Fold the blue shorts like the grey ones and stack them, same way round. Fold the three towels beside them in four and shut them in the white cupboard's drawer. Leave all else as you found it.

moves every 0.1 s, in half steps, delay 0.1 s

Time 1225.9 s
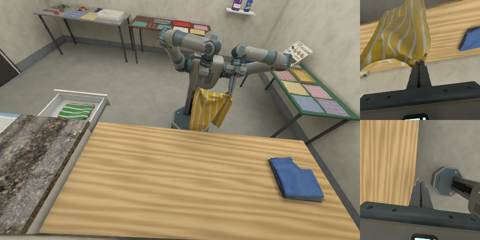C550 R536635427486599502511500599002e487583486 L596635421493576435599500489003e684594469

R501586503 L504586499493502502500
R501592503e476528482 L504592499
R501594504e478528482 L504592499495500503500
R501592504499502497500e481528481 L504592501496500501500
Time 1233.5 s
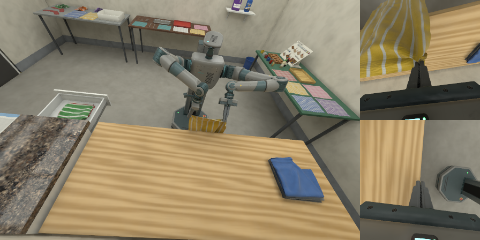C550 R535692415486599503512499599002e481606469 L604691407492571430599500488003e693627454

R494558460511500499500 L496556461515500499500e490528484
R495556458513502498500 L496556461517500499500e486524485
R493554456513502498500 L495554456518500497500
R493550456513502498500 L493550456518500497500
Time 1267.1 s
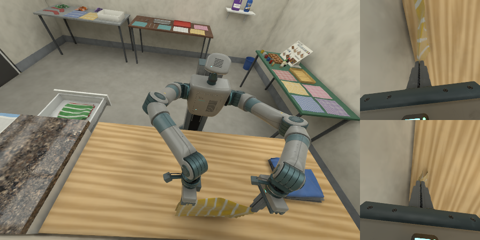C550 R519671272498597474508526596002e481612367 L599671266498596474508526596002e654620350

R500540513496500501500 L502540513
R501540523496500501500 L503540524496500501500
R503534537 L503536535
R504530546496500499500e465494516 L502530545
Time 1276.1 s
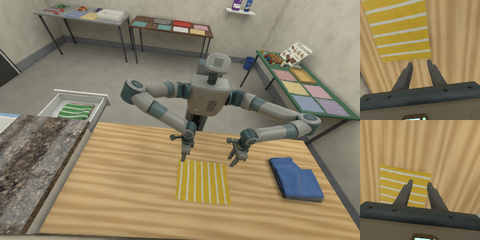C550 R524707341499599486508514599045e452611383 L604707335498599486508514599045e687627362

hold
R503496505500506500500 L497494489501506498500
R506492506503514499503 L492490474503514499503
R514488509505526497500 L485484455505526497500
R518484510505536497500 L479480441505536497500
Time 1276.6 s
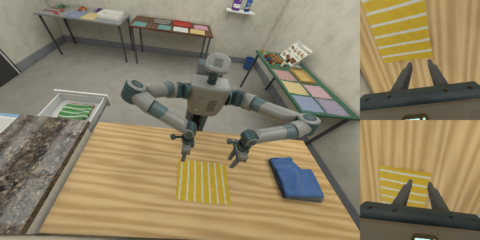C550 R524707342499599487511513599048e452610383 L604707333499599486511514598049e687627361

R522484511507542498500 L474480433508542496500e458502474
R525486512508544496504 L470482431508544496504
R528488511508544496500 L467484433508544496500
R529490509508544496500 L465488434506544496500
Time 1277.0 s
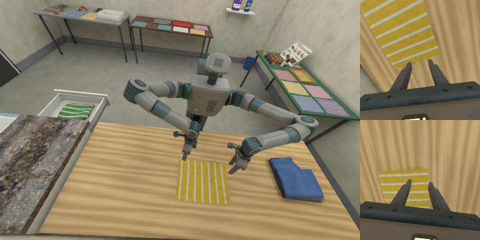C550 R528705343498600491534509594052e456608382 L600704322498600492534508594052e681627358

R530492510508544496500e533486488 L464490438506544496500
R530494510508544496500 L462494441506544496500
R533496509508546496500 L462494448508544496500
R533498509508546496503 L461496452507546498503
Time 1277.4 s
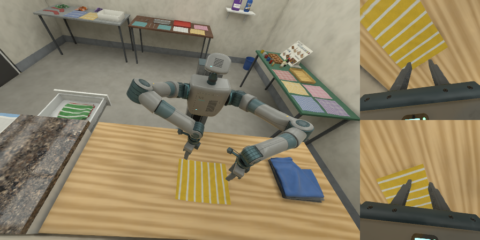C550 R533704344498600496556504583052e461606380 L594703312499600496556504583052e672629352

R534498507506546496500 L460498455505546497500e435512473
R535500507505544497500 L459500457503546499500
R538502506503544499500 L458502461501544498500
R540506507501546498500 L457506465501544498500
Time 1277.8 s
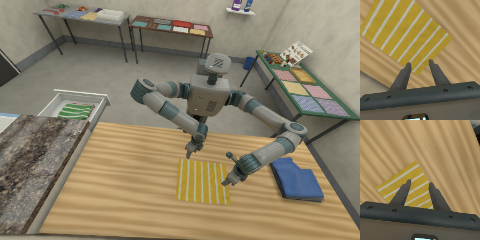C550 R538704345499600499573501569055e466604378 L588703305500600500572500569055e662631348

R542512505501546498500 L454514466500546500500
R542516505500546500500e549488484 L449518469500546500500
R543522504500546500500e556490483 L447524470497546501500
R546526502500546500500e559492481 L446528472498546499500
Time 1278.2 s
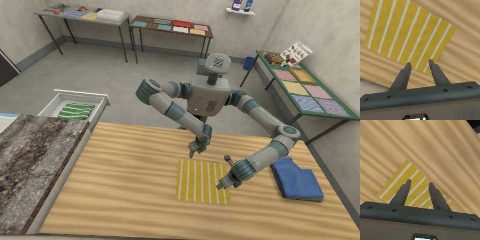C550 R544706345500600500587500549055e473602376 L581704299500600501587499549055e653634345

R547530503498544499500 L443532475497546501500
R549534503498544499500 L440536478500546500500
R552538502500544500500 L437540480500544500500
R552540500501546498500 L439544482500544500500e427536487
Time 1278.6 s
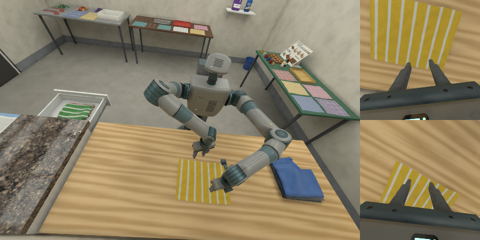C550 R552711346500600500597500523055e483600373 L571710294501600500597499522055e643639342

R550540502501542498500 L441544487497542501500e436532490
R546538500499538497500 L446540491497538501500
R539530502498530499500 L455532496497530501500
R529524501498522499500 L465524497500522500500
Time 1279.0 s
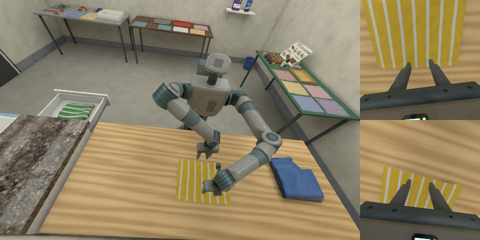C550 R560717345500600500600500500055e493601370 L562717292500600500600500500055e633644340

R518514502500514500500 L479514500500514500500
L489508501
hold
hold
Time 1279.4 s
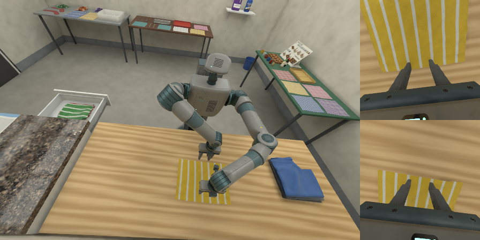C550 R563720345500600500600500492055e498602369 L559720291501600500600499492055e628646340

hold
R499508502 L499506502
R499520502 L500518500
R499536502 L501536498
R499548502 L501548498499500502500
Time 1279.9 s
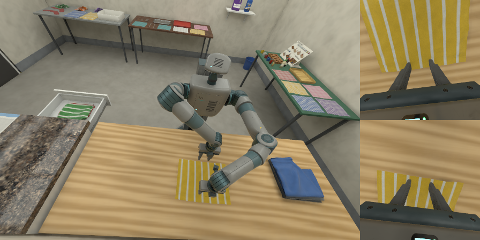C550 R563722345500600500600500492055e498603368 L558722291500600500600500492055e628647339

R500552500 L501554498
R501552503 L501550498e494528498
R502540501 L501540498e492520499
R499530502 L500530500e494516500
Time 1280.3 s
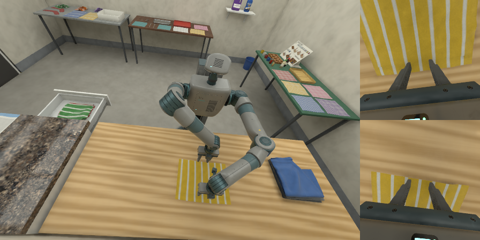C550 R563730345500600500600500492055e501607365 L559730291500600500600500492055e628652339

R499518502 L500516500e492518498
Le496510501
Re503504497
hold
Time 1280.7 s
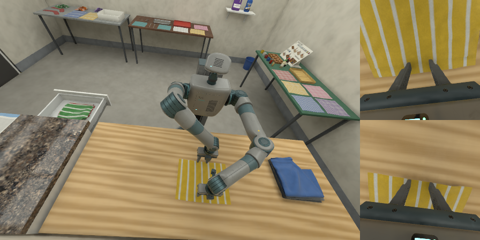C550 R563733345500600500600500492055e502609364 L559733290500600500600500492055e628654339

hold
hold
hold
R499504502e492514493 L499504502
R499508502e487524487 L501508503
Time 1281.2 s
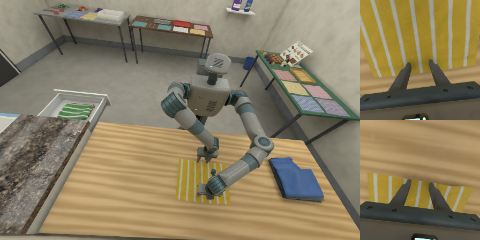C550 R563733345500600500600500492055e502609364 L558733290500600500600500492055e628653339

R499514502e484532484 L501514503
R501514503e484532484 L501514503
R501516503 L501514503498500499500
R501514503 L499514502
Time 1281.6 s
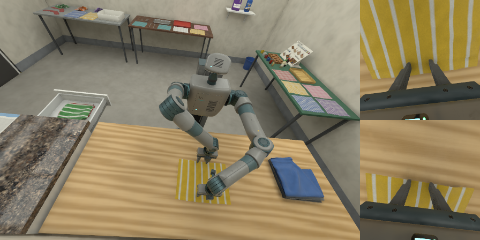C550 R563735345500600500600500492055e501612363 L559735290500600500600500492055e628654339

hold
R499506502
L499502502500500500497
R499500502500500500497 L499502502500500500496
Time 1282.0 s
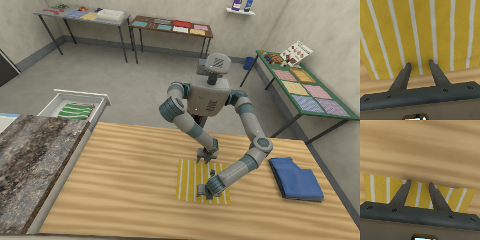C550 R563737345500600500600500492055e501614362 L559737290500600499600500492055e628655339

R499500502501500498496 L499502502500500500509
hold
R501500503501500498503
hold
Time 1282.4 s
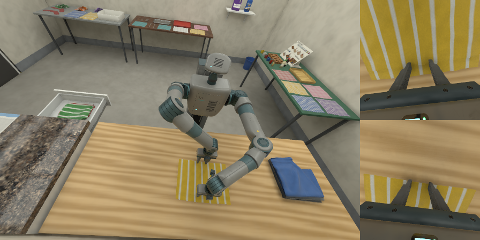C550 R563737345501600500600499492052e500614362 L558737290500600499600500492054e628655339

hold
hold
R499502502 L501504503
R499504502 L501506503
R499506502
hold
hold
L501508503
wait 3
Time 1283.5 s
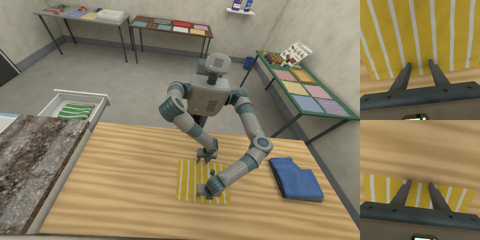C550 R563737345500600500600500492054e500614361 L559737290500600499600500492054e628655339

R499506502500500500500
hold
L501506503501500503500
hold
L501508503
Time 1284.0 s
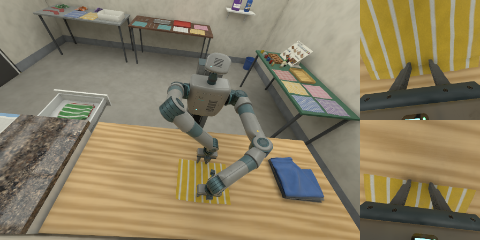C550 R563737345500600500600500492054e501614361 L559737290499600499600501492054e628655339

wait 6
R499506502500500500500
L501506503
hold
L501508503
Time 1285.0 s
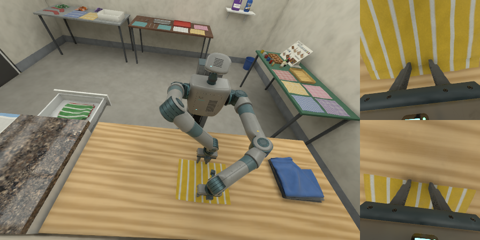C550 R563737345500600499600500492054e501614362 L559737290499600500600501492054e628655339

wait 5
R499506502502500501492 L501508503500500500493
hold
hold
hold
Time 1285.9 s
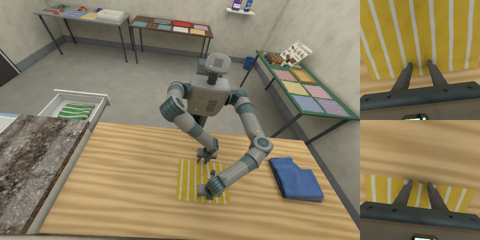C550 R563737345500600499600500492047e501614361 L559737290499600500600501492047e628655339

R499508502500502500496 L499506504500502500495
hold
R499506502500502500493 L499508504499502502493
L499508502499500502500
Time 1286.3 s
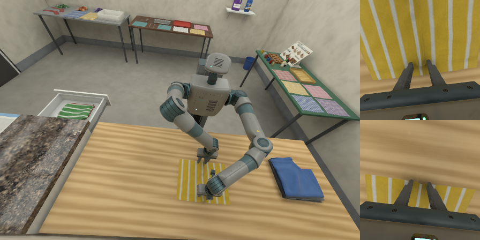C550 R563737345500600499600500491043e501614362 L559737290500600500600500492043e628655339

R499506502502500501495 L499508502499500502495
hold
R499506502500500500494 L499506502500500500494
R499508502 L499508502
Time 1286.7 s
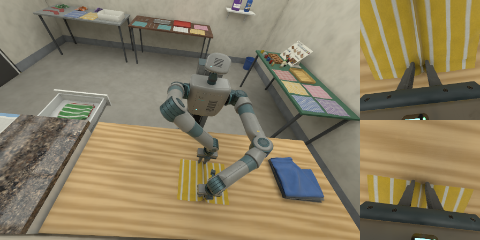C550 R563737345499600499600501491032e501614361 L559737290499600499600501491032e628655339

R499508502500500500494 L499508502500500500494
R499506502
R499506502502500501494 L499508502500500500495
hold
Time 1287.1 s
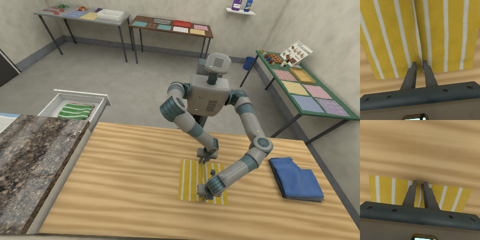C550 R563737345500600499600500491020e502614362 L559737290499600499600501491020e628655339

R499506502502498501494 L499508502500500500494
R499508502500500500500
R499508504500500500497 L499506502500500500496
R497506503
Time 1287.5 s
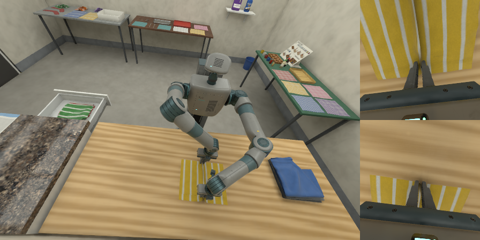C550 R564737345499600499600501491010e502614361 L559737290499600499600501491011e628655339

R497506503 L499508502
L499508502500500500495
R497508503
hold
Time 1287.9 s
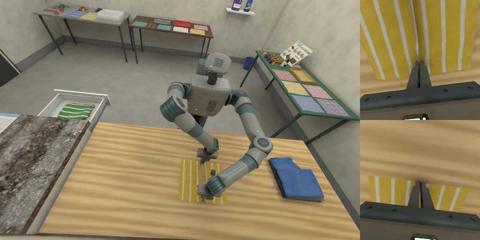C550 R564737345500600499600500491005e502614362 L559737290499600500600500492003e628655339

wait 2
R497492503502500501500 L499494504
R497478503 L499478504
R499456504504500499500 L499458502
R501436504 L501438503
R501426504 L501428504
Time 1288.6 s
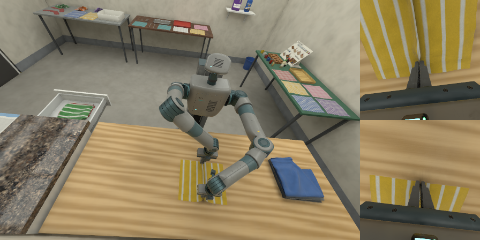C550 R563735345500600500600500491005e500613362 L558735290499600500600501491003e628654339

R499422502 L501424504
R500424500 L501426503e491460503
R500424500 L502426501
R500430500 L499428502
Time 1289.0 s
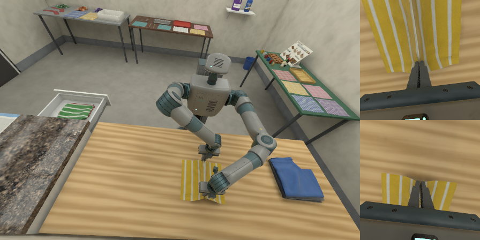C550 R563723345500600501600500491005e497607366 L559723290499600499600501492003e629648339

R499436502 L499434502
R501450503 L499446502
R501462503 L501460503
R499476502
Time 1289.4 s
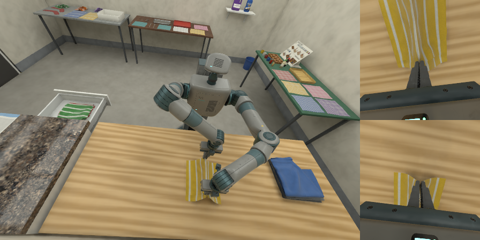C550 R563714345500600501600500491005e494602369 L559714290499600500600501492003e629642340

L501488503
hold
hold
hold
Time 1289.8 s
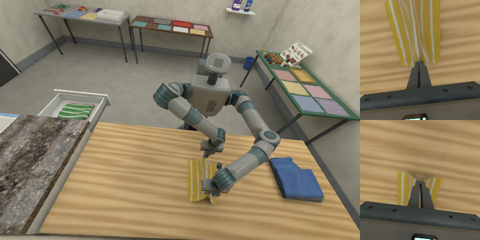C550 R563710345500600501600500491005e493601370 L559710290499600500600501492003e629641340

hold
R501482503 L499480502
R501462503 L499460502
R501434503 L499432502501502498500e480464508
R501416504498498499500 L499416504
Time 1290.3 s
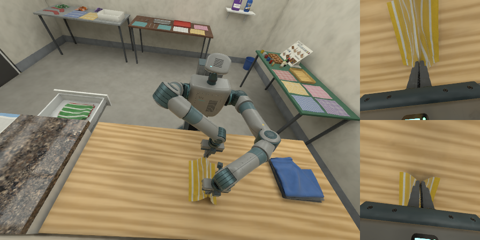C550 R563707345500600501600500491005e493600371 L559707290499600500600501492003e628640341

R501412504 L499412502501500498500
R501420504498496499500e491470527 L501420504501498498500
R495434503500486500500 L506434502501488498500
R489448503500476500500 L511446506500476500500
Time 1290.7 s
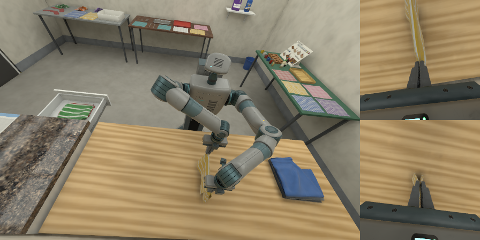C550 R563694345500600500600500493005e491595375 L559694290500600500600500492003e626633342

R478456503500468500500 L523456507500468500500
R468464507500464500500 L530462512500464500500
R460468506499464502500 L539466515500464500500
R455472509499462502500 L542470518500462500500e540478507
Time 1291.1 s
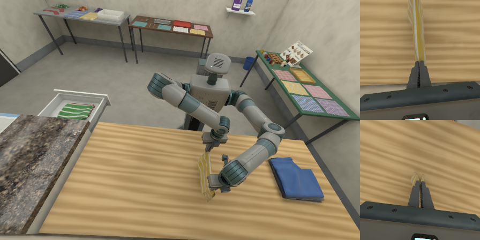C550 R560687345500600500600500509005e486594378 L562687291500600500600500508003e628629343

R456476507500462500500 L542478520500462500500e540480507
R456482507500462500500 L540482519500462500500
R461486504500464500500 L536484520501462498500
R461488502500464500500 L533486521501462498500
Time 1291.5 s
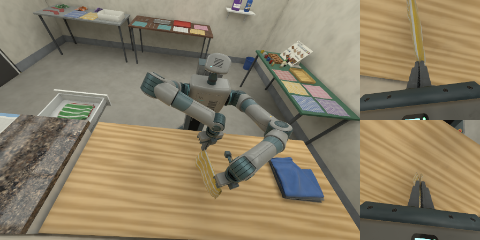C550 R553684346500600500596500530005e478595379 L568684294500600500596500528003e635625345

R465490499500464500500 L532488525501462498500
R463490496499462502500 L532488525500462500500
R466490493499462502500 L531490529500462500500
R465492491499462502500 L530492531500462500500e537488510
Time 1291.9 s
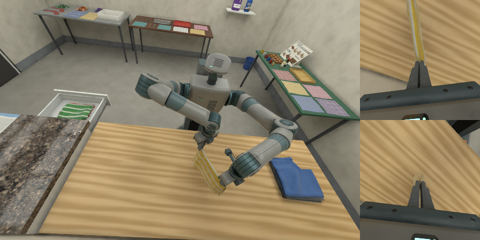C550 R547683346500600500588500548005e472598380 L573682297501600500588499548003e641623346

R466492489500462500500 L529494533500464500500e536484512
R466494487500462500500 L529494533500464500500
R469494486500464500500 L524492535500462500500
R473496487500464500500 L524494537500462500500
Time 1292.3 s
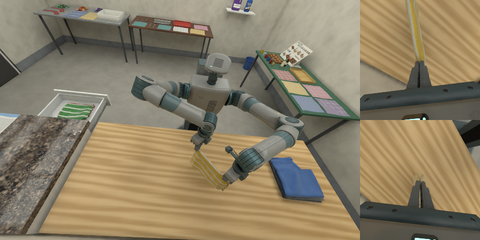C550 R543682344500600500577500563005e467601380 L577682301500600500578500562003e648620348

R475496486500464500500e482520496 L519496538500462500500
R477496486500462500500e485518495 L517496537500462500500
R479498487500462500500 L515496538502462501500
R480498485499462502500 L514498542502462501500
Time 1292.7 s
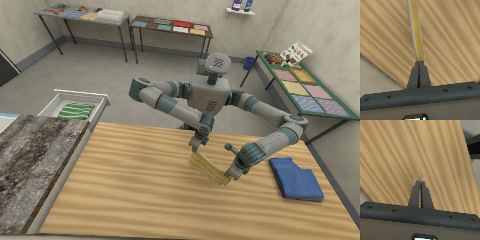C550 R538681341500600500561500579005e463604380 L581681307500600500562500579003e654618350

R480498485499462502500 L513498544502462501500
R482498484500462500500 L513498544500464500500
R482498484500462500500 L512496546501464498500e520484515
R483500482500464500500 L512498548501462498500e520480517
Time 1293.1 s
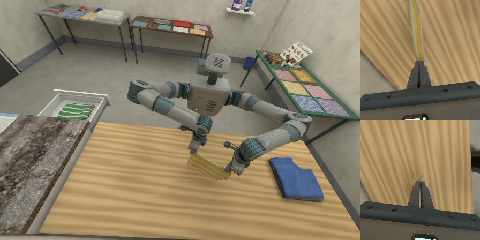C550 R535681338500600500543500590005e461607379 L583681314500600500544500590003e658616352

R485498480500464500500 L511498550501462498500
R485498480500464500500 L511498550500462500500
R487498481498466499500 L510498547500466500500
R491498482498468499500 L509498543500470500500
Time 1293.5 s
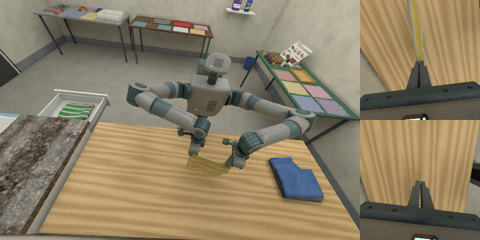C550 R532681335500600500524500597005e459610378 L585681321501600500525500597003e662613355

R494498487497474501500 L505498535502476501500
R494498492499480502500 L503498528502480501500
hold
R499498497
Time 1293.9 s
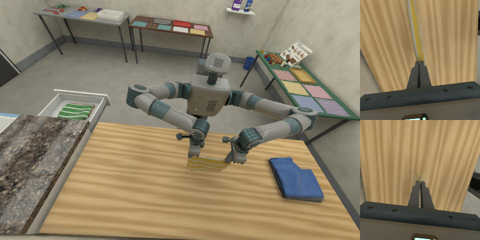C550 R531681333500600500511500599005e459612377 L585681326500600500512500599003e664611357

hold
L501498504
hold
hold
hold
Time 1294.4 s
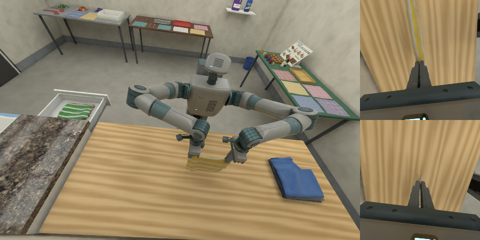C550 R531681332500600500509500600005e459612377 L586681327500600501510499599003e665611357

hold
hold
hold
hold
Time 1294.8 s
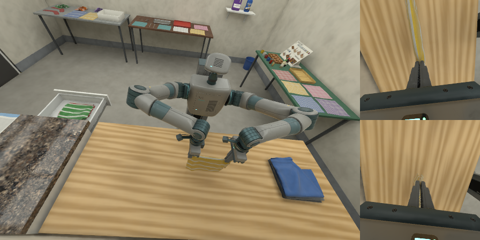C550 R531681332500600500509500600005e459612377 L586681327500600501510499599003e665611357

hold
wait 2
R501498503500500500497
R503498503
hold
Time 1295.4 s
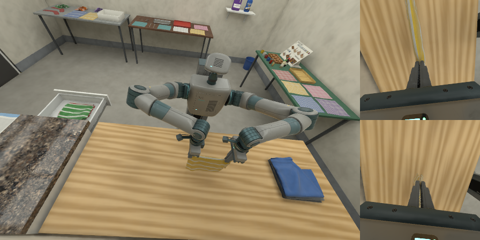C550 R531681332500600500509500600003e459612377 L586681327500600501510499599003e665611357

hold
hold
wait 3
B497498500
B491493500
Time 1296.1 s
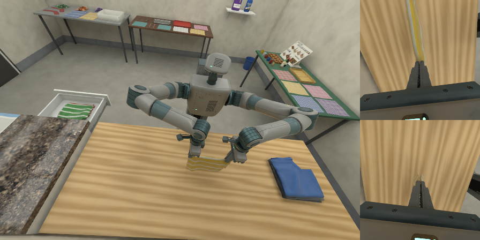C550 R531681332500600500510500600003e459612377 L586681327500600501510499599003e665611357

R499498504 B483488500
B476483500
B470478500
B464473500
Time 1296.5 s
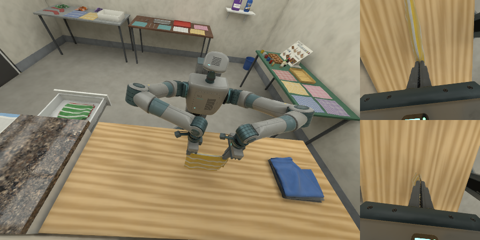C550 R529681337499600500510500600003e455612384 L583681331500600501510499599003e661611364

B458469500
B454466500
B450463500
B447461500
